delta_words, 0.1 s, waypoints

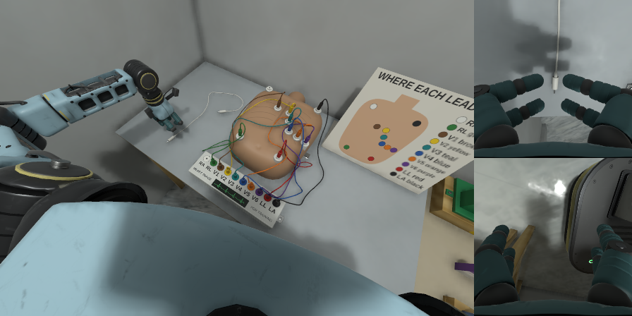R 240 930 -258, -1 100 -5, -96 0 28, 112, tips 19 -66 131, 19 66 131, -19 66 131, -19 -66 131. L -265 520 420, 1 100 1, 79 0 -61, 20, tips 19 18 109, 19 -18 109, -19 -19 109, -19 18 109. Base. Head 20 62. Camera 1359, 0 88 47, 100 0 0

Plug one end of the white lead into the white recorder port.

R right 0 tipleft 1t500500500i500500500m500500500r500500500 L down 30 cw 1 open 1i500498500m500500501r500500501 B500500500 E499500
